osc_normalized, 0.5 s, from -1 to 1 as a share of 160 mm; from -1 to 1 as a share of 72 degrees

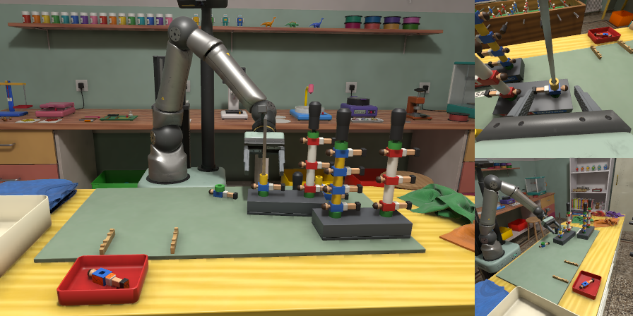R 450 311 107, 82 -8 -57, -10 -99 0, 81. Base. Camera 1364 186 393, -96 6 -27, 6 100 1

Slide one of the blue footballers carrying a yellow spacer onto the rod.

[-0.379, 0.533, 0.004, 0.001, -0.001, -0.006, -0.88, 0.000, 0.000, 0.000]
